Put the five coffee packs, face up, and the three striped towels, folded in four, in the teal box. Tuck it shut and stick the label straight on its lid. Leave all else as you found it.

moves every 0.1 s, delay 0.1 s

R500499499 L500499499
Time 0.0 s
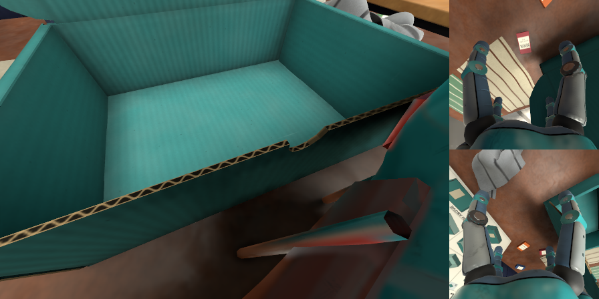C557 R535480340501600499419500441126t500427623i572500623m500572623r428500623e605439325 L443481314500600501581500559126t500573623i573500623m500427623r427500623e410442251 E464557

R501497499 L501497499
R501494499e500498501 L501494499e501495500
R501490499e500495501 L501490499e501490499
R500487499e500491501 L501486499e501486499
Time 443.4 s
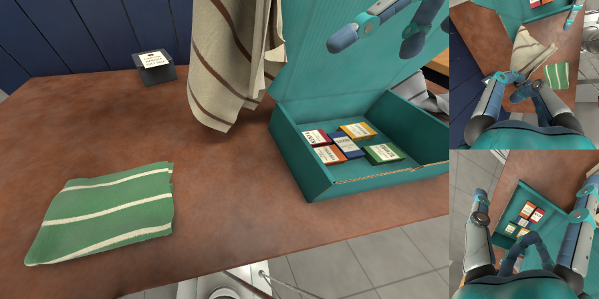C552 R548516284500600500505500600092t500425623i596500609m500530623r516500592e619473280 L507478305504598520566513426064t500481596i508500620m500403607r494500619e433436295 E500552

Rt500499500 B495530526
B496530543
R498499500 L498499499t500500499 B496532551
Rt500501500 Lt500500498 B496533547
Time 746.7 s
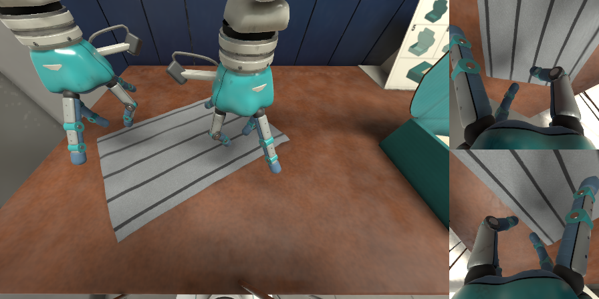C552 R505553294499600502580500559030t500478623i594500611m500522623r410500614e565457298 L450549306500600500600500505030t500522623i596500609m500478623r404500609e391457288 E500552

R493501493499501499500 L506500532501483500500e514502508
R492501493 L506500532500483500500e516505509
R493502492500502500500 L509502533500483500500e516510509
R493504493 L511505531501484500500e520510510
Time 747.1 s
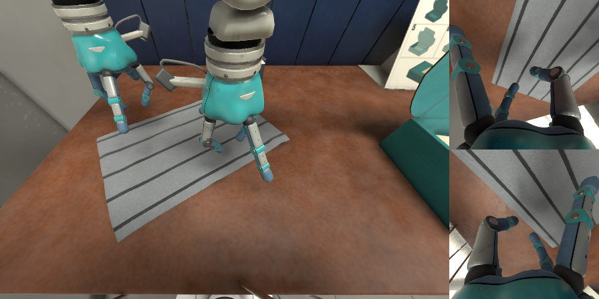C552 R501554291500600501582500558030t500478623i594500611m500522623r410500614e561459298 L453550321500600499595500531030t500522623i596500609m500478623r404500609e398460292 E500552

R493508494500501500500e495505500 L515509528501485500500e523514510
R494508495500501500500e491507499 L517512525500486500500e525518510
R494508496500501500500 L516514520500489500500
R495508496500501500500 L515512515501492500500
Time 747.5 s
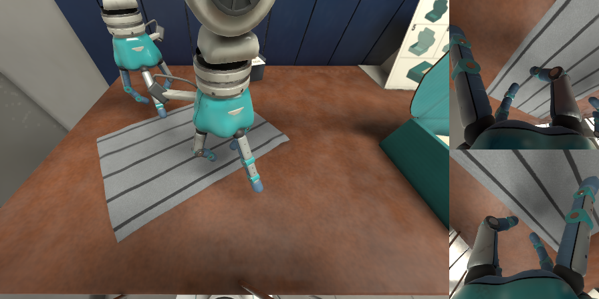C552 R499558289500600500583500556030t500478623i594500611m500522623r410500614e558461298 L460555333500600499587500550030t500522623i596500609m500478623r404500609e408466296 E500552

R497505497 L512509511501494500500
R498503498 L508506507501495500500
R499501499 L504502503
hold
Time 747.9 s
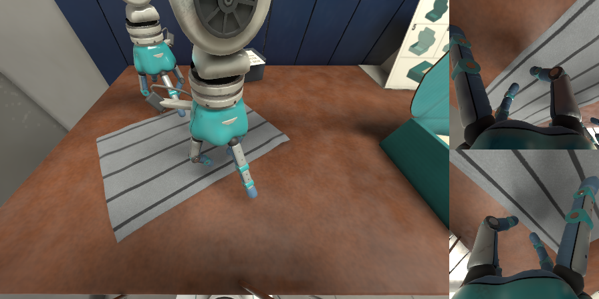C552 R498560288500600500583500556030t500478623i594500611m500522623r410500614e556463298 L464559336500600500583500556030t500522623i596500609m500478623r404500609e414470297 E500552

R500499499
hold
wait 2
R498507500 L500507500
R497515501 L501515500
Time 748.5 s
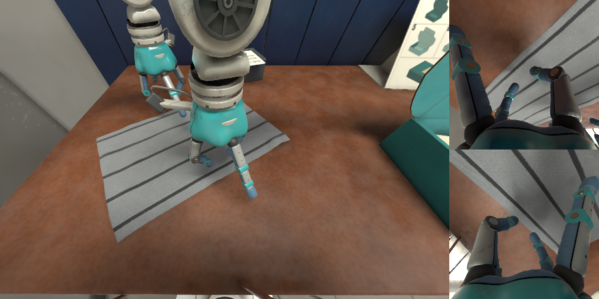C552 R497561288500600500583500556030t500478623i594500611m500522623r410500614e556464298 L464560337500600500583500556030t500522623i596500609m500478623r404500609e414471297 E500552

R496519501 L501519499
R496517501 L501517500
R498509500 L500510499
R499502500 L500502499
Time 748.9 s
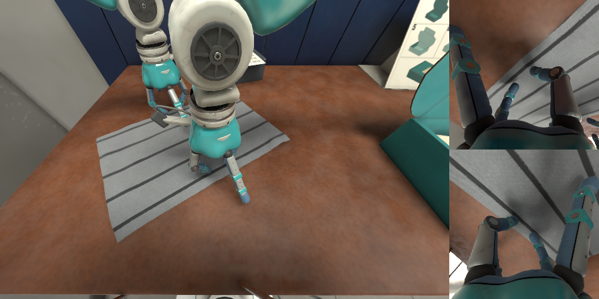C552 R496568289500600500583500556030t500478623i594500611m500522623r410500614e554470297 L464568337500600500583500556030t500522623i596500609m500478623r404500609e416476297 E500552

R500499500
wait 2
R500500499 L500500499
R500501499 L500501499
R500501499 L500502499
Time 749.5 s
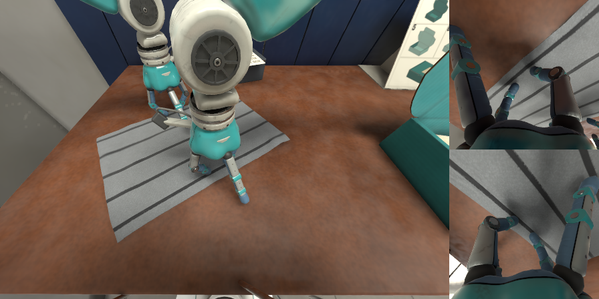C552 R496569289500600500583500556030t500478623i594500611m500522623r410500614e554471297 L464568337500600500583500556030t500522623i596500609m500478623r404500609e416477297 E500552

R500501499 L500502499
R500501499 L500502499
R500501499 L499501500
R500502499 L499501500
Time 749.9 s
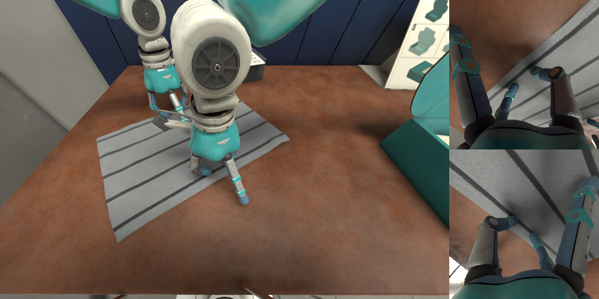C552 R496570289500600500583500556030t500478623i594500611m500522623r410500614e554472297 L464570337500600500583500556030t500522623i596500609m500478623r404500609e417478297 E500552

R500502499 L500502499
R500501499 L501502499
R500501499 L500502499
R500502499 L500502498
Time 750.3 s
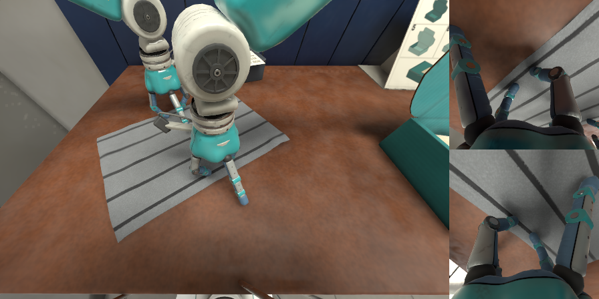C552 R496571289500600501583500556030t500479623i594500611m500522623r410500614e553473297 L464570337500600500583500556029t500521623i596500609m500479623r404500609e417478297 E500552

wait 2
Rt500504500i503500498m500496500r494500495 Lt500496500m500504500
R501501500
Rt500504500m500496500 Lt500496500m500504500
Rt500504500m500496500 Lt500496500m500504500
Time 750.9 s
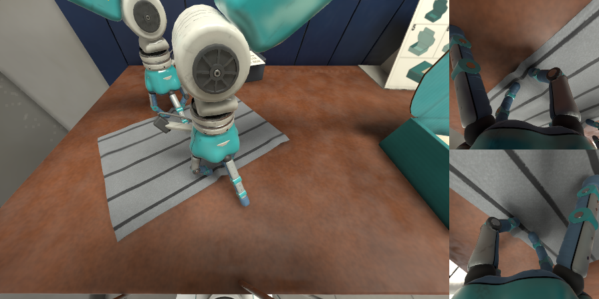C552 R496571289500600500583500556022t500483623i596500609m500518623r405500610e554473297 L464570337500600501583499556022t500517623i596500609m500482623r404500609e417478297 E500552

Rt500504501m500496501 Lt500496501m500504501
Rm500496501 Lt500496501m500504501
R500502499t500504500m500496500 Lt500496500m500504500
Rt500505500m500495500 Lt500495500m500505500
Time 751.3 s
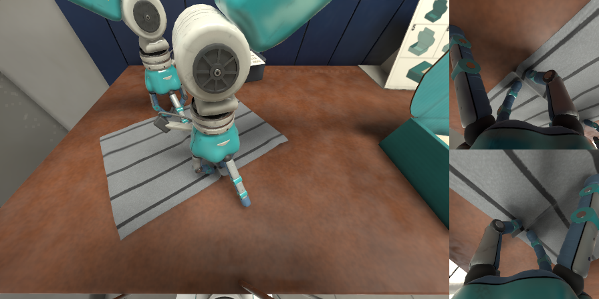C552 R495571289500600501583500556013t500488623i596500609m500514623r404500609e553473297 L464570337500600501583499556012t500512623i596500609m500487623r404500609e417478297 E500552

Rm500495500 Lt500495500m500505500
R501501500t500504501 Lt500496500
Rt500504501m500496501 Lt500496500m500504500
Rt500504500m500496500 Lt500496500m500504500
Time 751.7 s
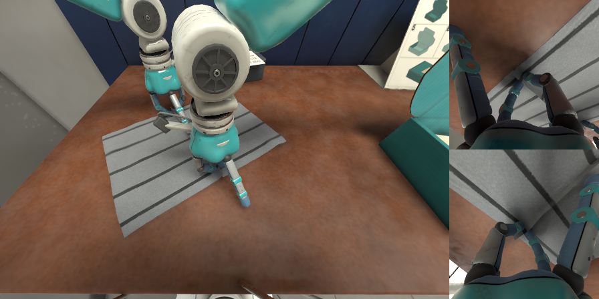C552 R495571289500600500583500556003t500493623i596500609m500509623r404500609e554473297 L465570337500600501583499556002t500507623i596500609m500492623r404500609e417478297 E500552

Rt500499500m500495500 Lt500496500m500504500
Rt500502499m500498499 L499502499t500498499m500503499
Rt500508496i498500501m500490494 Lt500491495i499500501m500513493r502500502
Rt500514492i495500504m500482488r503500502 Lt500485490i496500503m500521486r505500504
R501501499t500518489i495500504m500477484r506500505 Lt500483488i493500505m500524483
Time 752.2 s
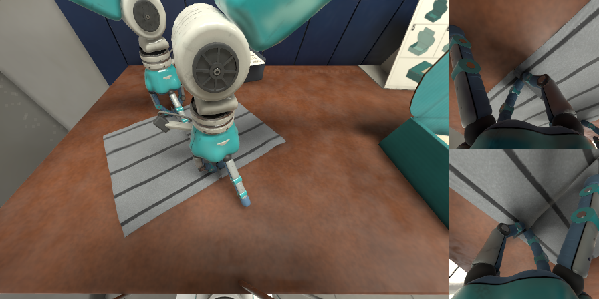C552 R495571289500600500583500556000t500494623i595500610m500507623r404500609e554473297 L465570337500600501583499556000t500506624i595500609m500492623r405500609e417478297 E500552

Rt500517489i495500504r507500506 Lt500483489r505500504
R501501500i495500504r505500504 Li495500504r505500504
R501502500i494500504r504500503 Li494500504m500523484r505500504
Ri494500504 Lr506500504
